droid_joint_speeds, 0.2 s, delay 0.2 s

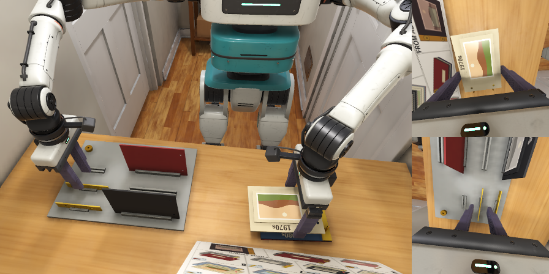R joints 102 54 -118 69 103 -76 -77, 534 -442 70, 0 0 -100, 100 -3 0, 40. L joints 101 11 -123 61 -64 69 135, 574 101 58, 0 0 -100, -100 -4 0, 119. Torso joints 373. Base. Camera 902 -75 686, -65 -7 -76, -8 100 -2

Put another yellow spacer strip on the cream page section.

[-0.09, -0.01, 0.01, -0.02, -0.02, 0.07, 0.00, 0.69, 0.00, 0.15, -0.03, 0.10, -0.04, -0.05, -0.05, 0.13, 0.000, 0.000, 0.000, 0.00]
